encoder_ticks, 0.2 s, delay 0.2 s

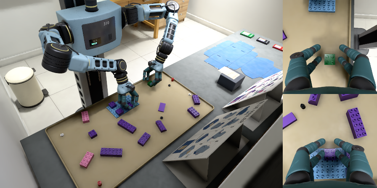R joints 103 20 -122 119 -123 67 20, 443 -42 48, 48 0 -88, 0 -100 0, 20, tips 19 -18 131, 19 18 131, -19 21 132, -19 -20 132. L joints 101 76 -124 129 -81 47 -135, 355 172 47, 2 -50 -86, -100 -5 0, 45, tips 19 31 131, 19 -31 131, -19 -31 131, -19 30 131. Torso joints 617. Base. Camera 987 -468 805, -53 48 -70, 64 77 4
3224,2281,663,3404,643,2811,2272,20,19,-18,131,19,18,131,-19,21,132,-19,-20,132,3193,2916,642,3517,1125,2578,514,45,19,31,131,19,-31,131,-19,-31,131,-19,30,131,617,0,0,2048

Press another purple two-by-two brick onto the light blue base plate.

3209,2277,658,3395,629,2809,2276,21,19,-18,131,19,18,131,-19,-17,111,-19,17,112,3169,2911,647,3507,1115,2566,511,45,19,31,131,19,-31,131,-19,-30,131,-19,31,131,617,0,0,2048
